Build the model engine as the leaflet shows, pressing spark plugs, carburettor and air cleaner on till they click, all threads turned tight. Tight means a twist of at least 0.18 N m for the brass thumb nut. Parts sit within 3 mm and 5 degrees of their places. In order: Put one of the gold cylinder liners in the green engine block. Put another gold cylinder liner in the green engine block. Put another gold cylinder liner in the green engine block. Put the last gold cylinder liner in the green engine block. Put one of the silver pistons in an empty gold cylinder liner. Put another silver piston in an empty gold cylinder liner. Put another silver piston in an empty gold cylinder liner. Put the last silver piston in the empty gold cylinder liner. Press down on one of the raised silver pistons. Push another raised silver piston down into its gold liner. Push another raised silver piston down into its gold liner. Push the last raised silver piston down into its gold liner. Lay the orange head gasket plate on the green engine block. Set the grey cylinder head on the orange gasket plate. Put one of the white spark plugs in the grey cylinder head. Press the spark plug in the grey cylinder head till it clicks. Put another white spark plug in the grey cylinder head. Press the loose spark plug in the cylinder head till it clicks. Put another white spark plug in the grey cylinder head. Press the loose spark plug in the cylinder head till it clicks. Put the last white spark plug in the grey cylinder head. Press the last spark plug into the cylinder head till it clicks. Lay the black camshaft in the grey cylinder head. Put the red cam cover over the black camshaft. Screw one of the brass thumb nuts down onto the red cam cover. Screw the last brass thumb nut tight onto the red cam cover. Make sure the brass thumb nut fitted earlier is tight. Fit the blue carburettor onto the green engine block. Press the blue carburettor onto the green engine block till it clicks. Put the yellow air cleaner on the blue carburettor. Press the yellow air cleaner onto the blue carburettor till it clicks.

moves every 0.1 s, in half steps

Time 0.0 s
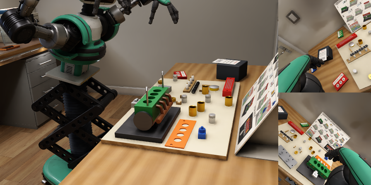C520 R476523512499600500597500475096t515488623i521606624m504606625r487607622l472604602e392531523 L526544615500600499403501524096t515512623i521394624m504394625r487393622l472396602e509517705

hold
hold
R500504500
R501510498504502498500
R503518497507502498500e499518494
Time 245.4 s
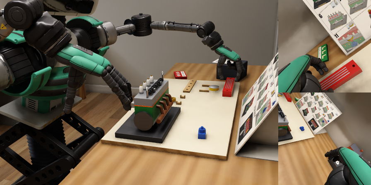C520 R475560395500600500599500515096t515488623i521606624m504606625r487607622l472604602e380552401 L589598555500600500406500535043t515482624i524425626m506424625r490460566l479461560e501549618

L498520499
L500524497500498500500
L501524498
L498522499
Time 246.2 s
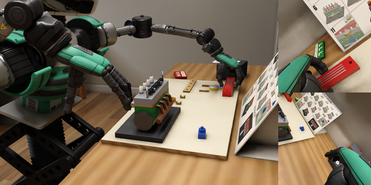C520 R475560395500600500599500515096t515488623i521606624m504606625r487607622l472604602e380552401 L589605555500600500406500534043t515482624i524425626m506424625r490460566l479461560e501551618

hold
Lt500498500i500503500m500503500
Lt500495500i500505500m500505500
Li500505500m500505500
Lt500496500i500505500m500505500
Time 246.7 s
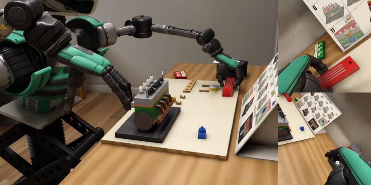C520 R475560395500600500599500515096t515488623i521606624m504606625r487607622l472604602e380552401 L589605555500600500406500534035t515479624i524429626m506429625r490460566l479461560e501551618

Lt500497500i500506500m500505500
Lt500497500i500506500m500505500
Li500502499m500502499
Lt501489498i499504499m500504498r500499498l500500498
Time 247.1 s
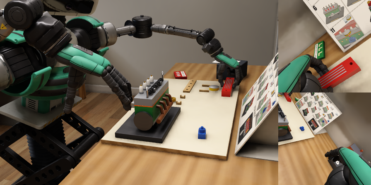C520 R475560395500600500599500515096t515488623i521606624m504606625r487607622l472604602e380552401 L589605555500600500406500534031t515479624i524433626m506432626r490460566l479461560e501551618

Lt502481496i499507498m500507497r500500497l501500497
Lt502479495i498509498m500508497
L500496500t502479495i499511497m500510497r500500497l501499497
L500486500r500500497
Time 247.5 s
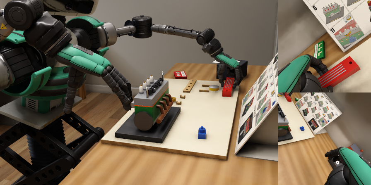C520 R475560395500600500599500515096t515488623i521606624m504606625r487607622l472604602e380552401 L589605555499600500406500534029t515476624i524432626m506432625r490460563l479461557e501551618

L497474497i499512497l500500498
L480462483m499511496r500500497l500500498
L463454466
L447454448i498511497r500499497l500499498
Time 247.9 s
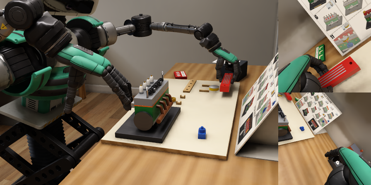C520 R475560395500600500599500515096t515488623i521606624m504606625r487607622l472604602e380552401 L585598551500600500406500534029t515476624i524433626m506433625r490460559l479460554e501549619

L436458436e500480497
L430462434e502480494
L430462434r499499498l500499498e506484490
L430464434e510484485
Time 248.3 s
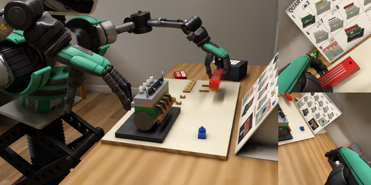C520 R475560395500600500599500515096t515488623i521606624m504606625r487607622l472604602e380552401 L572590539500600500406500534029t515476624i524433626m506433625r490459558l479460553e501545618

L432462435e511480481
L432462435t501479494m500510497r500498499l500499499e515478473
L430460434e516472469
L430464434
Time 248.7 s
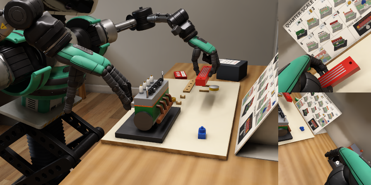C520 R475560395500600500599500515096t515488623i521606624m504606625r487607622l472604602e380552401 L555581523500600500406500534028t515476624i524433626m506433626r490457556l478458551e504540612

L433462434
L432464435
L432462435
L432462435e514464439
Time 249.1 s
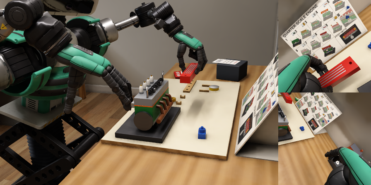C520 R475560395500600500599500515096t515488623i521606624m504606625r487607622l472604602e380552401 L540573508500600500406500534028t515476624i524433626m506432626r490457556l478458551e508535602

L432462435e510460438
L432462435e507460433
L432464435e503462427
L433462434
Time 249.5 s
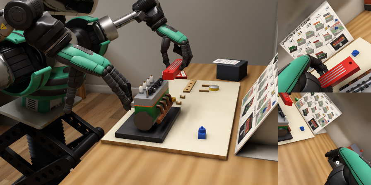C520 R475560395500600500599500515096t515488623i521606624m504606625r487607622l472604602e380552401 L525565494500600500406500534028t515476624i524433626m506432626r490457556l478458551e510526588

L432464435
L435478438500500500500
L443496447
L464514468e494488461
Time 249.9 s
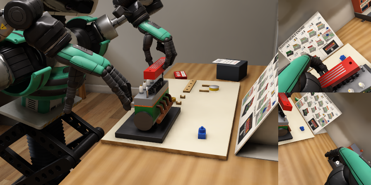C520 R475560395500600500599500515096t515488623i521606624m504606625r487607622l472604602e380552401 L511561480500600500406500534028t515476624i524433626m506432626r490457556l478458551e509521572

L487524487e499498486
L497516497
L499506502
hold
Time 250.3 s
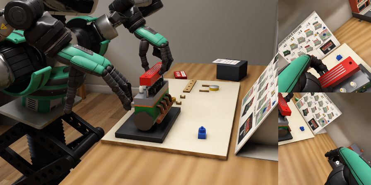C520 R475560395500600500599500515096t515488623i521606624m504606625r487607622l472604602e380552401 L509564479500600500406500534028t515476624i524433626m506432626r490457556l478458551e509521570

hold
hold
L500504500
L501508498
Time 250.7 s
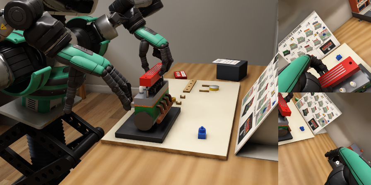C520 R475560395500600500599500515096t515488623i521606624m504606625r487607622l472604602e380552401 L509565479500600500406500534028t515476624i524433626m506432626r490457556l478458551e509521570

L500508500
L500508500
L500508500
L499508502
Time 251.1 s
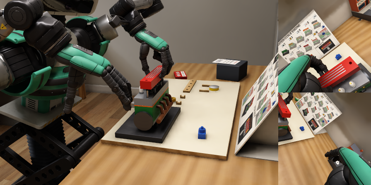C520 R475560395500600500599500515096t515488623i521606624m504606625r487607622l472604602e380552401 L509567478500600500406500534028t515476624i524433626m506432626r490457556l478458551e509522570

L499508502
L500510500
L498510499
L498510499
